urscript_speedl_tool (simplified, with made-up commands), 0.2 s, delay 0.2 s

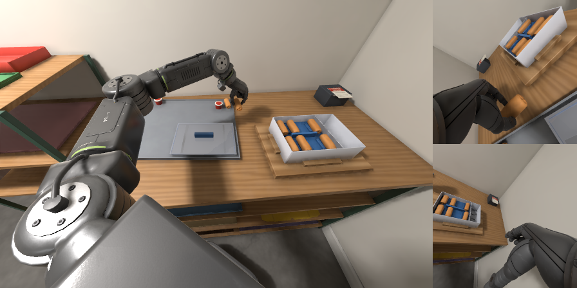R 453 80 41, 0 100 0, 54 0 84, 81, tips 13 -10 103, 18 89 104, 3 90 105, -11 90 102, -24 88 86. L 94 353 554, -2 99 14, -99 0 -14, 13, tips 13 -21 104, 13 -57 105, 6 -37 54, -8 -34 49, -18 -34 44. Base. Head 33 48. Camera 469, 0 75 66, 100 0 0

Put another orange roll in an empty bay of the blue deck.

right: speedl(in_tool([0.000, 0.000, 0.000, 0.00, 0.00, 0.00]), a=5)
right: rq_move(0)
right: set_thumb([0.000, 0.000, 0.000])
right: set_index([0.000, 0.000, 0.000])
right: set_middle([0.000, 0.000, 0.000])
right: set_ring([0.000, 0.000, 0.000])
right: set_little([0.000, 0.000, 0.000])
left: speedl(in_tool([0.159, -0.169, -0.055, 0.00, -0.01, 0.04]), a=5)
left: rq_move(255)
left: set_thumb([0.000, 0.000, 0.000])
left: set_index([0.000, 0.000, 0.000])
left: set_middle([0.000, -0.005, -0.005])
left: set_ring([0.000, -0.006, -0.006])
left: set_little([-0.002, -0.005, -0.006])
set_base([0.000, 0.000, 0.00])
set_head([0.00, 0.00])
